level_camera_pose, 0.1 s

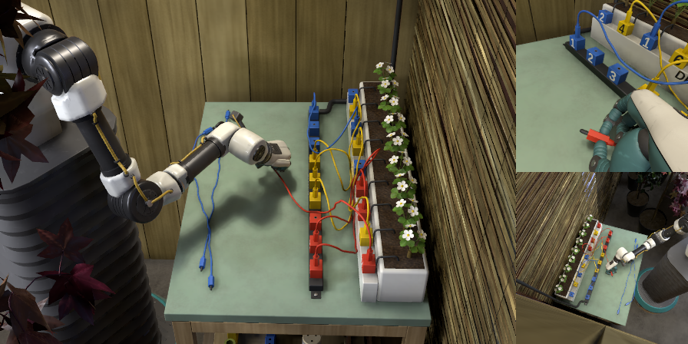R -14 1205 1443, -21 90 39, 88 0 47, 1, tips 18 34 106, 18 57 108, 6 44 63, -9 41 57, -22 41 51. Base. Camera 1242, -2 65 76, 100 4 0
R496801611479590539588500547001t500500500i500500500m500500500r500500500l500500500 B500500500

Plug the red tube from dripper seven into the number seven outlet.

R497800610479590539588500547000t501510494i502491495m500501499
